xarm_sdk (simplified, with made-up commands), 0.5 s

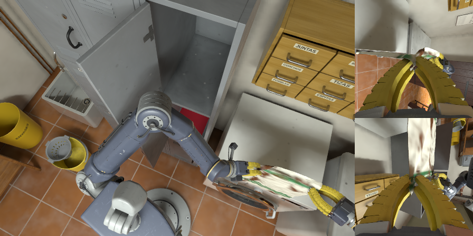R 554 -501 1214, 22 92 -34, -96 26 8, 0. L 480 -280 1225, 57 -66 -50, 27 -42 87, 0. Camera 131 -128 2229, 31 25 -92, 60 -80 -1
right.set_servo_cartesian([553.8, -501.4, 1213.8, 165.9, 69.6, -118.3])
right.set_gripper_position(3)
left.set_servo_cartesian([479.9, -280.0, 1224.9, 119.8, -3.5, 38.9])
left.set_gripper_position(0)

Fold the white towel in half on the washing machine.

right.set_servo_cartesian([553.9, -501.3, 1213.8, 166.0, 69.6, -118.3])
left.set_servo_cartesian([479.9, -279.9, 1224.9, 119.8, -3.5, 38.9])
left.set_gripper_position(1)
